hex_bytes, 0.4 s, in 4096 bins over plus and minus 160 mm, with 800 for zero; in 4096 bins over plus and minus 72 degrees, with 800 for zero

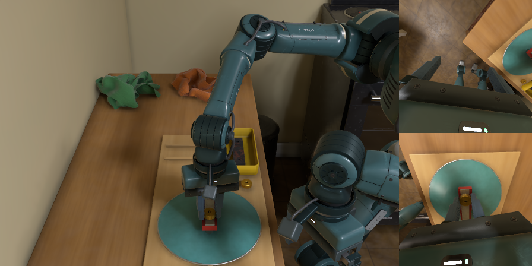R 17 663 664, -1 100 0, -98 -1 -19, 25. L 181 559 448, 0 100 0, -44 0 90, 110. Base. Camera 752, 0 57 82, 100 1 0

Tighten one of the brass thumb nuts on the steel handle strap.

8008008008038027D7A22800800800800800800000800800800
